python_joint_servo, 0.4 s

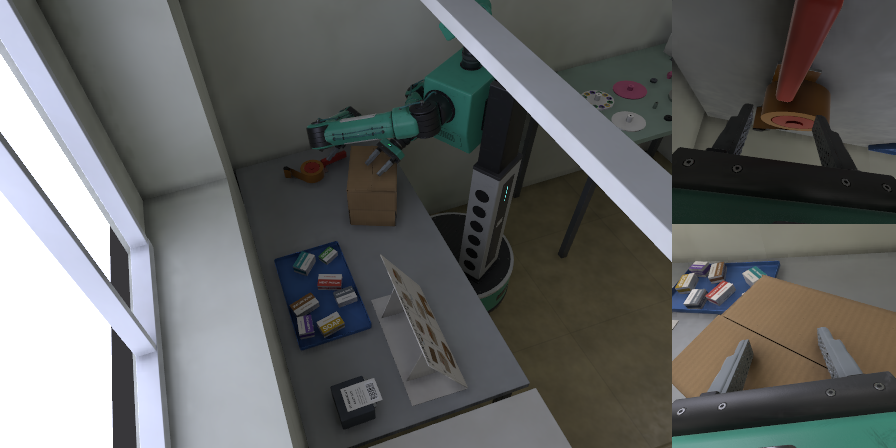R joints 52 -15 -97 111 10 -64 52, 232 358 224, 21 85 -48, 97 -24 -1, 70. L joints 77 36 -110 101 45 -102 145, 575 302 79, 24 66 -71, -94 33 -1, 64. Torso joints 692. Base. Camera -775 1508 1635, 49 -44 -75, -73 -67 -8
right.servo_j([0.904, -0.258, -1.691, 1.940, 0.178, -1.116, 0.911])
right.gripper.move(0.070)
left.servo_j([1.336, 0.632, -1.919, 1.763, 0.791, -1.775, 2.525])
left.gripper.move(0.064)
torso.move(0.692)
base.move(0.000, 0.000, 0.000)

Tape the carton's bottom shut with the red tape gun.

right.servo_j([0.905, -0.259, -1.691, 1.933, 0.185, -1.119, 0.909])
left.servo_j([1.285, 0.611, -1.935, 1.703, 0.750, -1.723, 2.527])
left.gripper.move(0.062)
